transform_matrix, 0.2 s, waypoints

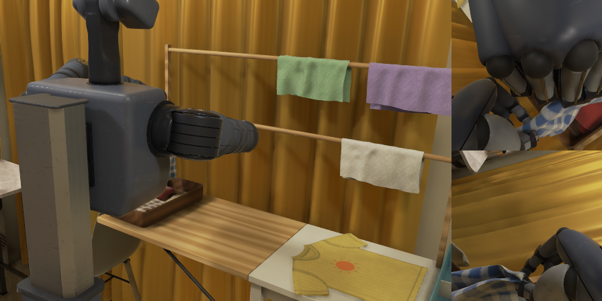R 592 246 190, 67 21 -71, 11 92 37, 0, tips 15 40 123, 16 55 124, 7 45 63, -11 43 56, -22 41 51. L 671 238 189, 38 31 -87, 11 92 38, 0, tips 15 -39 123, 16 -56 124, 7 -44 65, -10 -42 58, -21 -41 52. Base. Camera -715 -689 680, 86 43 -28, 46 -89 4
right matrix: -0.733 0.111 0.671 0.592 0.329 0.922 0.206 0.246 -0.596 0.371 -0.712 0.190; gripper: 0.000; thumb: 0.015 0.040 0.123; index: 0.016 0.055 0.124; middle: 0.007 0.045 0.063; ring: -0.011 0.043 0.056; little: -0.022 0.041 0.051
left matrix: -0.920 0.107 0.377 0.671 0.235 0.921 0.312 0.238 -0.313 0.376 -0.872 0.189; gripper: 0.000; thumb: 0.015 -0.039 0.123; index: 0.016 -0.056 0.124; middle: 0.007 -0.044 0.065; ring: -0.010 -0.042 0.058; little: -0.021 -0.041 0.052
base: 0.000 0.000 0.000

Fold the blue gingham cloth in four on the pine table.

right matrix: -0.733 0.111 0.672 0.593 0.329 0.922 0.206 0.245 -0.596 0.371 -0.712 0.190; thumb: 0.017 0.050 0.120; index: 0.018 0.046 0.120; middle: 0.006 0.045 0.063; little: -0.021 0.041 0.052
left thumb: 0.016 -0.041 0.122; index: 0.016 -0.054 0.124; ring: -0.011 -0.043 0.057
